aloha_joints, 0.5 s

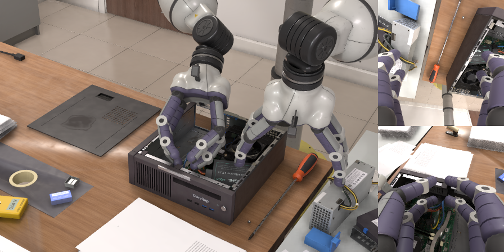R joints 82 -8 -99 52 40 -42 154, 1025 249 104, 75 33 -57, 40 -92 0, 18, tips 29 -22 235, 29 22 235, -29 22 235, -29 -22 235. L joints 83 26 -70 40 -102 104 -56, 906 467 127, -15 -6 -99, 36 -93 0, 202, tips 29 116 235, 29 -115 234, -29 -116 235, -29 115 235. Torso joints 591. Camera 1924 924 930, -67 -50 -55, -61 79 2
[1.457, 0.458, -1.218, 0.702, -1.778, 1.819, -0.981, 1.00, 0.029, 0.116, 0.235, 0.029, -0.115, 0.234, -0.029, -0.116, 0.235, -0.029, 0.115, 0.235, 1.435, -0.144, -1.723, 0.905, 0.699, -0.728, 2.689, 0.09, 0.029, -0.022, 0.235, 0.029, 0.022, 0.235, -0.029, 0.022, 0.235, -0.029, -0.022, 0.235, 0.591]

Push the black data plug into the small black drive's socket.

[1.457, 0.458, -1.218, 0.702, -1.778, 1.819, -0.981, 1.00, 0.029, 0.116, 0.235, 0.029, -0.115, 0.235, -0.029, -0.116, 0.235, -0.029, 0.115, 0.235, 1.447, -0.133, -1.710, 0.920, 0.710, -0.739, 2.675, 0.09, 0.029, -0.021, 0.235, 0.029, 0.021, 0.235, -0.029, 0.022, 0.235, -0.029, -0.022, 0.235, 0.591]
